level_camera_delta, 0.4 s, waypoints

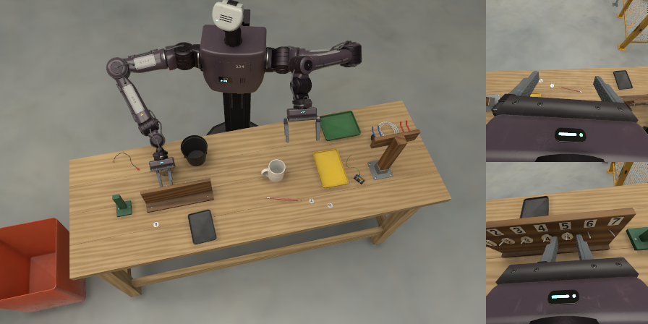R -354 1636 752, 17 55 -82, -98 0 -21, 36. L 237 1316 807, 7 64 -76, -100 0 -8, 110. Base. Camera 1729, 0 88 47, 100 0 0

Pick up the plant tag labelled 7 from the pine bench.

R484455540511517502500 L521577478512500501496 B500500500
